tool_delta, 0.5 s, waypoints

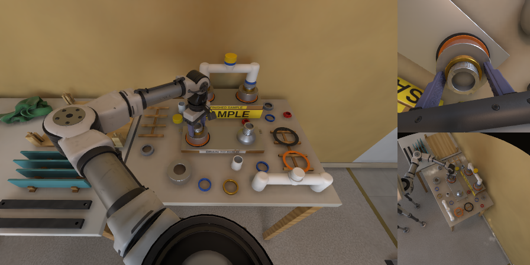R -7 536 496, 0 100 0, -62 0 -78, 66. Base. Camera 1420, 0 75 66, 100 0 0

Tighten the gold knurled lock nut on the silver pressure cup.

R500500500499500541484 B500500500
